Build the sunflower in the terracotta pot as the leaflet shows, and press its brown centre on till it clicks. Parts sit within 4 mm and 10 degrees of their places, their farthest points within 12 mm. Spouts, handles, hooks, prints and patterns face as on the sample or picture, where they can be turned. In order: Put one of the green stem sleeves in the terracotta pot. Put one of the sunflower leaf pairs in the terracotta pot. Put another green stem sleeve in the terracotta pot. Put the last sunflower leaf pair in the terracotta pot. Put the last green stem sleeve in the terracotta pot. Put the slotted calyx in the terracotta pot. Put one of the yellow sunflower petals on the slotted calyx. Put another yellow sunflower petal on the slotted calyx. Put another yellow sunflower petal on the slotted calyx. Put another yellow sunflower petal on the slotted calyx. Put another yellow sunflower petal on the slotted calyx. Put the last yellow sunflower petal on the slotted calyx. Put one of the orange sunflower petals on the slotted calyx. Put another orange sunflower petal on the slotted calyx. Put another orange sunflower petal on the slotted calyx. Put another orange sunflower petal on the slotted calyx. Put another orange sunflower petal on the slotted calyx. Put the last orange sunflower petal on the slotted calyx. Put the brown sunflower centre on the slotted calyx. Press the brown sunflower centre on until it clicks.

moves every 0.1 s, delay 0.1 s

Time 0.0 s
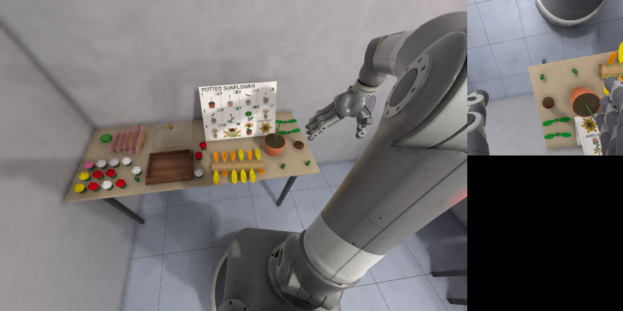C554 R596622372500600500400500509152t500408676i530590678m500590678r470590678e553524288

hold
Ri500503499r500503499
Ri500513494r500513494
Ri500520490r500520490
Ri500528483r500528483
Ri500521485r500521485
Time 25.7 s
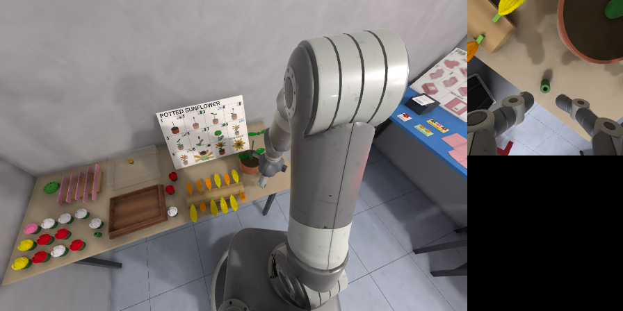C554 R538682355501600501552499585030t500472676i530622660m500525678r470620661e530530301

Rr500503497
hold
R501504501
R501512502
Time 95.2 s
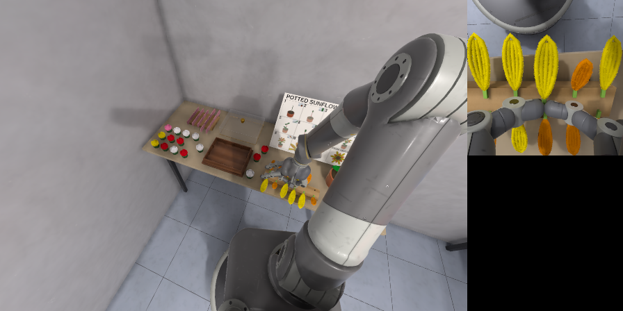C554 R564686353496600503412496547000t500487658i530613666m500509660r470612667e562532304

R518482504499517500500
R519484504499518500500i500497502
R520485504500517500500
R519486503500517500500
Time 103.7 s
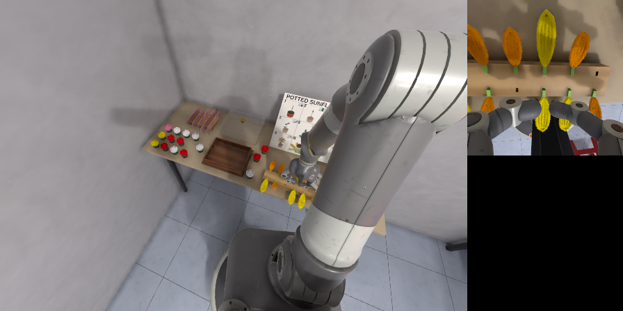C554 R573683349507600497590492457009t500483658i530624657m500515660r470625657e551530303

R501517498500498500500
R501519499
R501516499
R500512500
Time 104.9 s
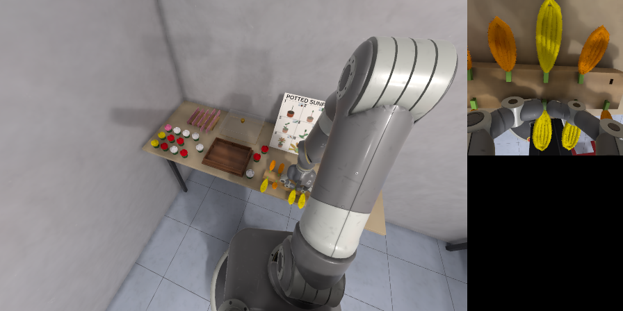C554 R573693348507600497591492459002t500486658i530624657m500511661r470625657e553534312

Rt500501500
Rt500501499i500498502m500497498r500497502
R500501500t500501498i500496504m500497497r500493506
R500502500t500503498i500494505m500496497r500493506
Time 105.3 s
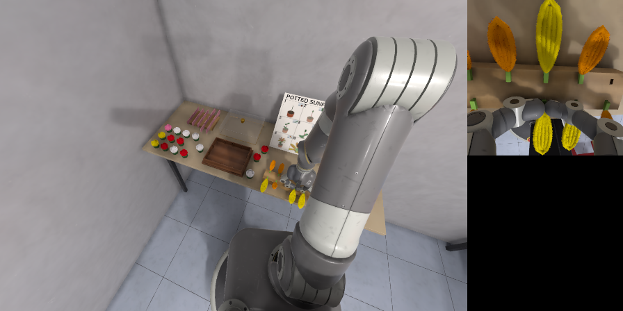C554 R573693348507600497591492459000t500487659i530624658m500509661r470623658e553534312

Ri500492506m500496498r500494505
Ri500492506r500493505
R500500500i500494505r500493505
R500492500i500495504
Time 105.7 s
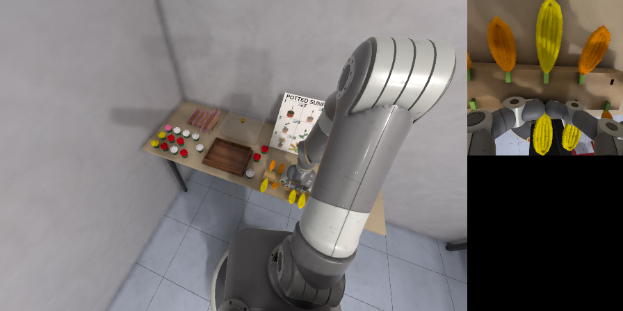C554 R573694348507600497591492459000t500487658i530616664m500509660r470616664e553535312

R501483500
R508474499500502500500e501487475
R517469498500505500500e504487471
R528466497500509500500
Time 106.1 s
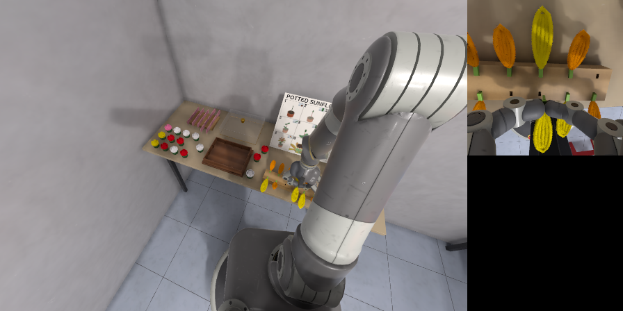C554 R576685348507600497590492457000t500487658i530611667m500509660r470611667e553531306

R536464495500511501500
R537462493499511501500
R535459494499510500500
R535460500499509500500
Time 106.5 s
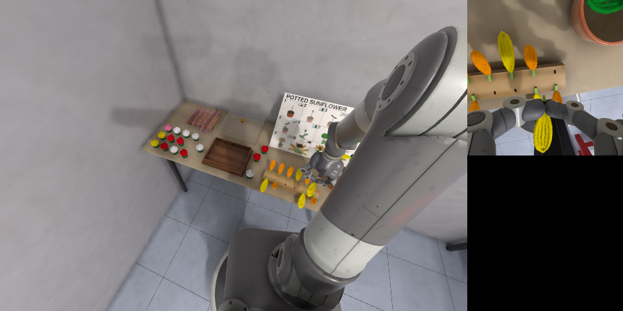C554 R591668346505600496582493443000t500487658i530611668m500509660r470611667e554526293

R538463506499509501500
R542468512500509501500
R544472515500509500500
R543475517499509500500
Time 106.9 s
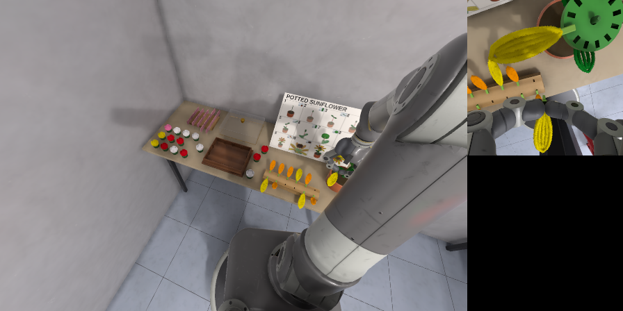C554 R608652349504600496573494432000t500487658i530611668m500509660r470611667e556525288

R541479517499509500500
R534488514500508500500
R524496509501506500500
R512499505
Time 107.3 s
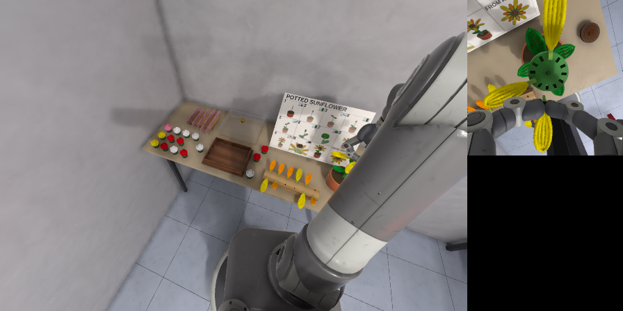C554 R624645355502600494564494423000t500487658i530611668m500509660r470611667e562528295

hold
R499500500
hold
hold
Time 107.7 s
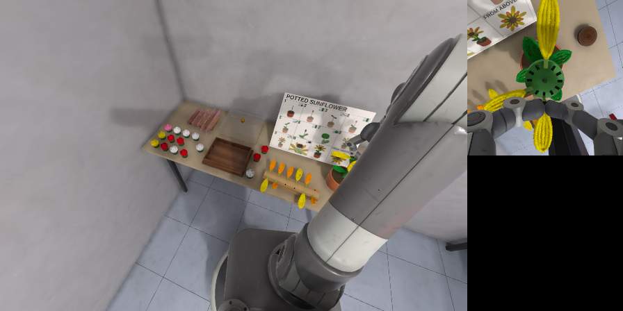C554 R626645356502600495563495422000t500487658i530611668m500509660r470611667e564529297

hold
R500502500499501499500
R500504499
R499505499499501500500
R500504499
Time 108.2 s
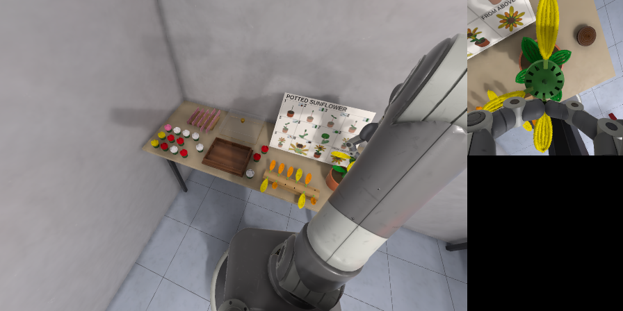C554 R626646356503600494562493422000t500487658i530611668m500509660r470611667e563529297

R500505500
R500506500
R500504500
hold
